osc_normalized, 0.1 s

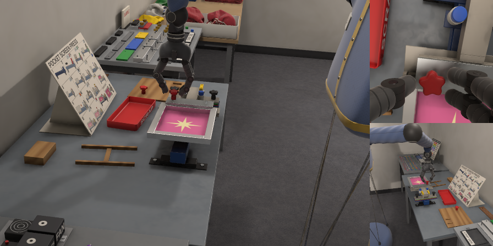R 664 -294 171, 0 0 -100, -100 -3 0, 37, tips 0 -31 176, 15 29 178, -15 29 178. Base. Camera 487 1346 801, 7 -90 -42, -99 -10 5

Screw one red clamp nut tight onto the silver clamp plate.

[0.002, 0.002, -0.003, 0.005, -0.012, 0.287, 0.51, 0.000, 0.000, 0.000, 0.000, 0.000, 0.000, 0.000, 0.000, 0.000, 0.000, 0.000, 0.000]
